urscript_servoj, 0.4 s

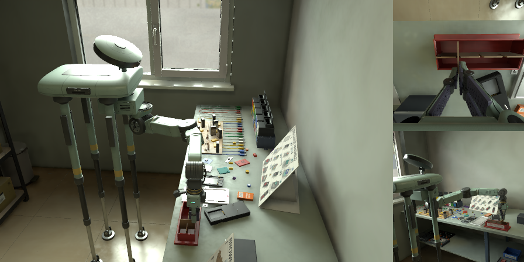R joints 30 102 97 57 76 90 94, 562 -568 861, -1 0 -100, 3 100 0, 2. Torso joints 609. Base. Camera 639 -1603 1809, -6 89 -46, 100 6 0
servoj([0.5323, 1.7766, 1.6980, 1.0026, 1.3207, 1.5752, 1.6487])
rq_move(251)
set_torso([0.609])
set_base([0.000, 0.000, 0.0000])

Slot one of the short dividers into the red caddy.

servoj([0.5298, 1.7633, 1.7051, 1.0116, 1.3295, 1.5601, 1.6444])
rq_move(255)
set_base([0.000, 0.000, -0.0001])
